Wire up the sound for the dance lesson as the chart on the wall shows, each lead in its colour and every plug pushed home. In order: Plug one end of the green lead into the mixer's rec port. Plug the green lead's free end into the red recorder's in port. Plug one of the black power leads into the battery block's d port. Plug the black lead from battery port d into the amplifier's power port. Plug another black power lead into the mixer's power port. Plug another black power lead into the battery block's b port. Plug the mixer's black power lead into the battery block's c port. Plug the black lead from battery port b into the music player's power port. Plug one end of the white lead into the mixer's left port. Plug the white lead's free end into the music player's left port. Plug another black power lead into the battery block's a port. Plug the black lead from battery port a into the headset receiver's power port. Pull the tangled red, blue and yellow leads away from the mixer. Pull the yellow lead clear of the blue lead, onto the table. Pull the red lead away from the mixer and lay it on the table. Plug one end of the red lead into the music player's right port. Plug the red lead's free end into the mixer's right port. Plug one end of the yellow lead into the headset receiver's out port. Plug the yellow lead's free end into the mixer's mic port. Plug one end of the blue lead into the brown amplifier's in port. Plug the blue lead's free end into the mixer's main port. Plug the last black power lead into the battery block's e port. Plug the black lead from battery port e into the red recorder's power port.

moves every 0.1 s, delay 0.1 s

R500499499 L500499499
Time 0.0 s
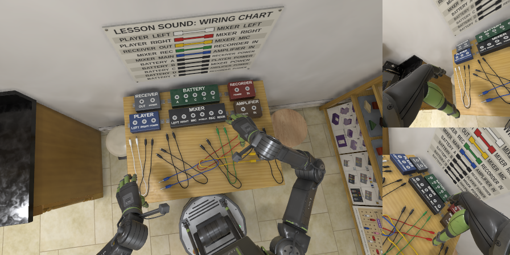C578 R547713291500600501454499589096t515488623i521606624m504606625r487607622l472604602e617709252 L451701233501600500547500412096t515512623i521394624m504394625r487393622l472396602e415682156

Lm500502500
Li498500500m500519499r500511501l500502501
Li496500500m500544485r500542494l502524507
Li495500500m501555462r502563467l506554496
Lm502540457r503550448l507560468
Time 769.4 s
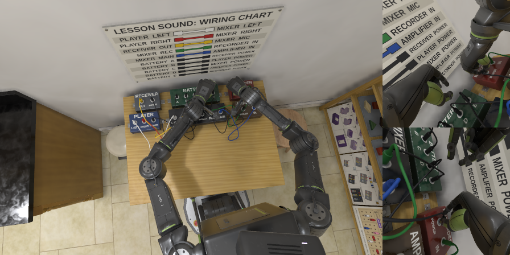C578 R559764360527592529427500569000t515535625i516558626m506544574r490540566l479539559e619720279 L523745355520588544464548420006t515468624i516438625m507457575r490460566l479461560e462705251

Rt500505500i501494500
Rt500507500i501493499
Rt500508499i501492498
Rt500505498i500495498
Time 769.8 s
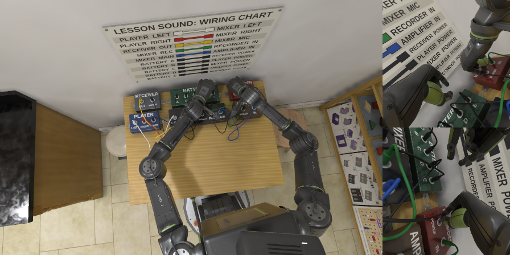C578 R559764360527592529427500569000t515539626i516554626m506543574r490540566l479539559e619720279 L523745355520588544464548420006t515468624i516438625m507457575r490460566l479461560e462705251

Rt501509496i502488496m500500499r500500499l500500499
Rt501511496i502488496m500500497r500500497l500500498
Rl500500497
Rm500500497r500500497
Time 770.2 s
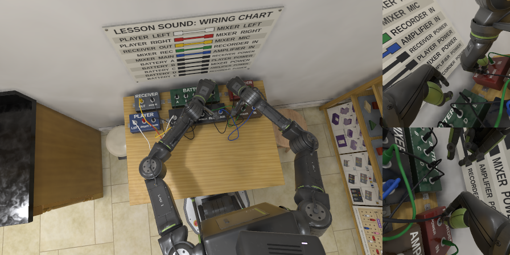C578 R559764360527592529427500569000t515538626i517552626m506544573r490540565l479539558e619720279 L523745355520588544464548420006t515468624i516438625m507457575r490460566l479461560e462705251

Rm500500497r500500497l501501498
R499498499m500500497l501501498
R499496499m500500497r500501498l500501498
R500493499m500500497r500501498l500501498
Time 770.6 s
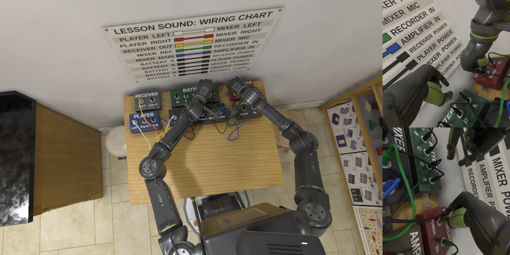C578 R559764360527592529427500569000t515538626i517552626m506544568r490540561l479540555e619720279 L523745355520588544464548420006t515468624i516438625m507457575r490460566l479461560e462705251

R500491499m500501498
R500490499r500501498
R499489498
R499488498
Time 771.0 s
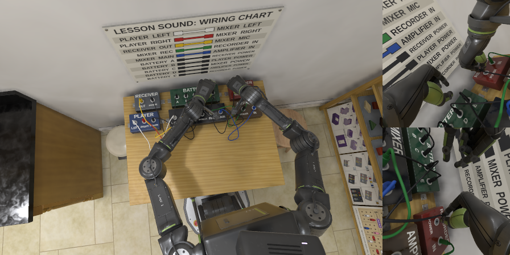C578 R559760360527592529427500569000t515538626i517552626m506544566r490541559l479541553e619719279 L523745355520588544464548420006t515468624i516438625m507457575r490460566l479461560e462705251

R499491499
hold
Rm500500499
Rr500501499l500500499
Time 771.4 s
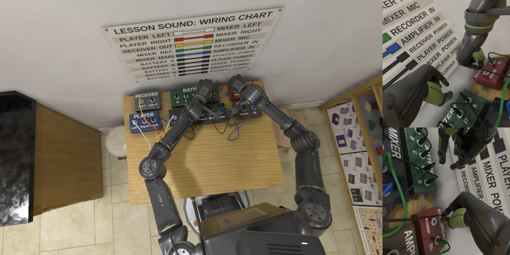C578 R559758360527592529427500569000t515538626i517552626m506545565r490541558l479541553e619718280 L523745355520588544464548420006t515468624i516438625m507457575r490460566l479461560e462705251

R500498498
R500492499498501502500
R502486500495503505500
R503484501492505509500
R505486503488507513500
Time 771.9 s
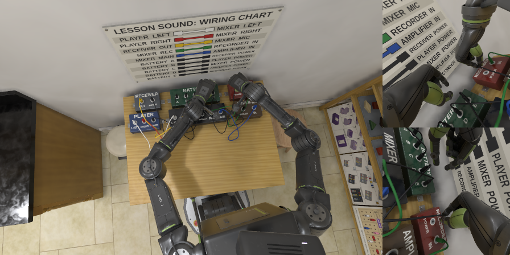C578 R560755360523595523429500571000t515538626i517552626m506545565r490542557l478541552e620717280 L523745355520588544464548420006t515468624i516438625m507457575r490460566l479461560e462705251

R507488504485509517500r499500501
R508490503483511520500m500500501l500500501
R509493503483512522500r500500501
R509496503483512524500
